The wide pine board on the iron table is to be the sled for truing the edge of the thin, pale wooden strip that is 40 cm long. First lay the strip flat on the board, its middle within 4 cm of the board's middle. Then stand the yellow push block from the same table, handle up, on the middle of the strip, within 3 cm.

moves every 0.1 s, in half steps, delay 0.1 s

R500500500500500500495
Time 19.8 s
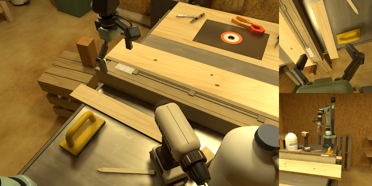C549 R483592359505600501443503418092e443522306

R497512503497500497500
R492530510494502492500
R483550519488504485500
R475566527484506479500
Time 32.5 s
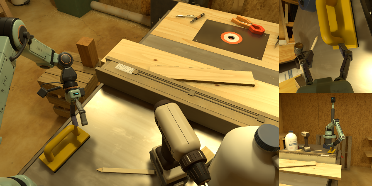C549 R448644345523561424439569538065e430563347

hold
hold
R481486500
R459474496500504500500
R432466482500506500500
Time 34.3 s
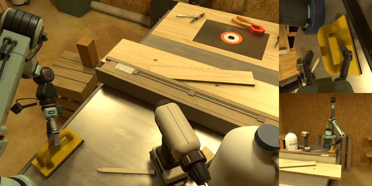C549 R432644329515561422442569543065e442558344

R500500500500500500460
R500500500500500500460
R500500500500500500460
R500500500500500500460
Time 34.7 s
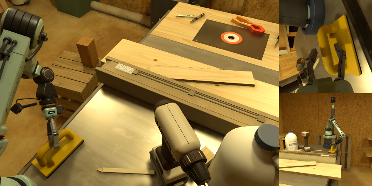C549 R432644329515561422442569543037e442558344

R500500500500500500472
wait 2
R500498500
R500488500
R500472500
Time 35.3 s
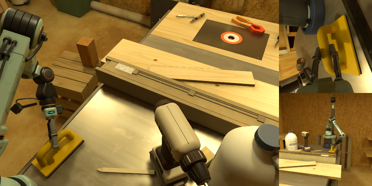C549 R432644329515561422442569543020e441558344

R500454500
R500442500
R500440500
R500446500
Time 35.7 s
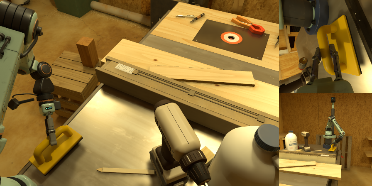C549 R432638329515562423442569544020e441553341

R500464500
R500482500
hold
hold
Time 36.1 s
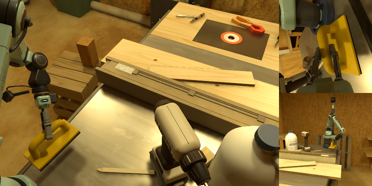C549 R432630329515561423442569544020e440547338

hold
R511498506500492500500
R525494513500484500500
R543490522500474500500e465496502
R556488526500466500500
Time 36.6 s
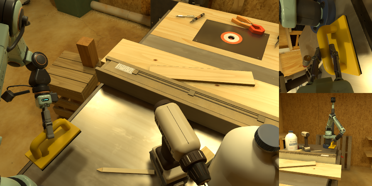C549 R433630329518561423441569541020e438547338

R571484534501460498500
R580478537501456498500
R587474542500454500500e454486492
R592472546498452499500
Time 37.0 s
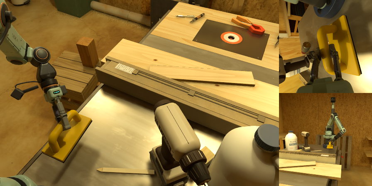C549 R445628335534561429433569528020e431546338

R594470551500452500500
R599468556501452498500
R603468562500452500500
R605468567500450500500
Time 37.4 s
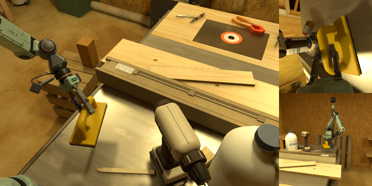C549 R461623343552561441428569508020e426544337

R609468571500450500500
R609468575501452498500
R610472578501452498500
R611476582500452500500
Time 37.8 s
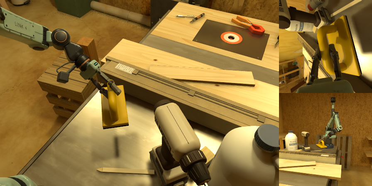C549 R479617355567561458429569487020e428543336

R610478584500452500500
R610482586502452501500
R608486585503452499500
R607490587502452501500
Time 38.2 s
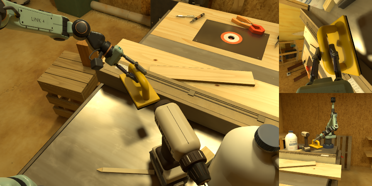C549 R498613369576561478435569468020e433545337

R606494584500452500500e559526506
R602500583500452500500
R600506578501452498500
R596510577503450499500
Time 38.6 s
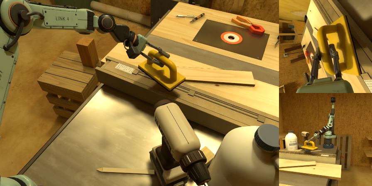C549 R516612384579561500446569451020e443549338

R596518570502450501500
R594522563502452501500
R591532556502452501500
R589538549500452500500
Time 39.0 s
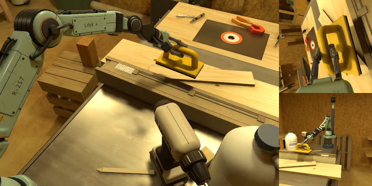C549 R532615396576561523463569438020e454556339

R584550538500452500500
R578558530500456500500
R562566516502464501500
R544568507502474501500
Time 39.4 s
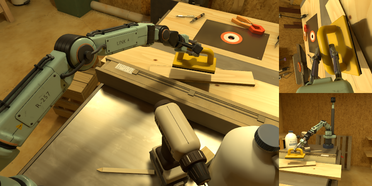C549 R547623404567561542481569430020e468570337

R525560501502484501500
R511550500
R504534499
R500524500
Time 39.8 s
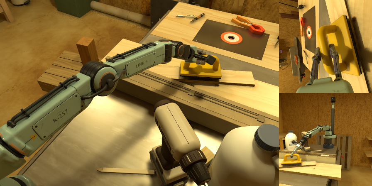C549 R553633405561561550490569428020e476584334

R500512500
hold
hold
R500502500500500500540
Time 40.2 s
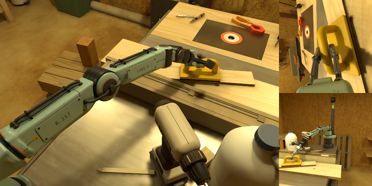C549 R553636405561561551490569429020e476587333

R500502500500500500540
R500502500500500500540
R500500500500500500535
hold
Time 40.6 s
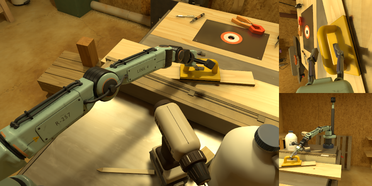C549 R553636405561561551490569429049e476587333

hold
hold
hold
R494484487500500500526
R486466474
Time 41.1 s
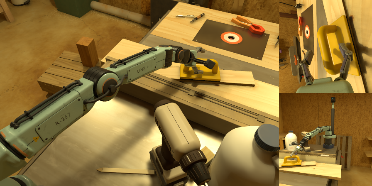C549 R553636405561561551490569429066e476587333

R474438459
R466424454e468366489
R459414460
R458414470
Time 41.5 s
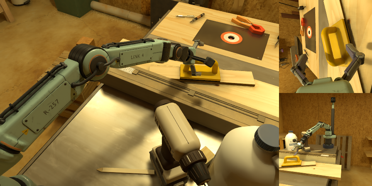C549 R550628399561561551490570429092e472569334

R462422482
R469436491
R480460497
hold
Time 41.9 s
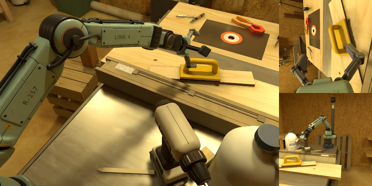C549 R543614395561561551490570429092e466553330

hold
hold
hold
hold
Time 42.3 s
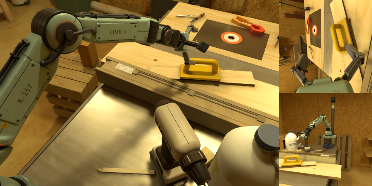C549 R541612395561561551490569429092e465551330

hold
hold
hold
hold
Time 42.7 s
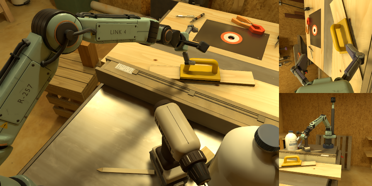C549 R541612395561561551490569429092e465551330

hold
hold
hold
hold
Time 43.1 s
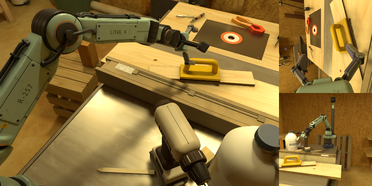C549 R541612395561561551490569429092e465551330

done
